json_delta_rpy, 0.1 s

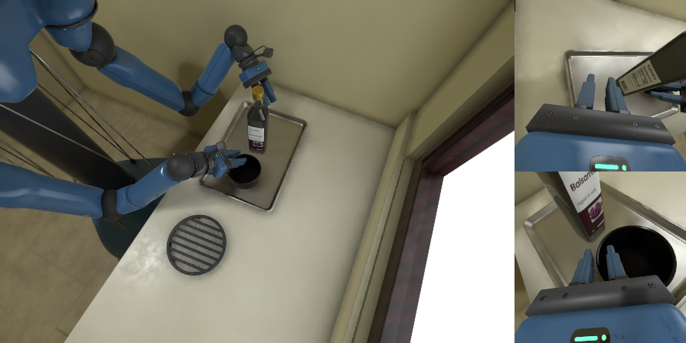R 519 210 47, 41 70 -59, 86 -50 0, 26. L 531 420 117, 71 -34 -62, -30 -94 18, 23. Camera 766 -146 828, -19 39 -90, 90 44 0

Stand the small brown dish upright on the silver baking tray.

{"right": {"grip": 0.42}}
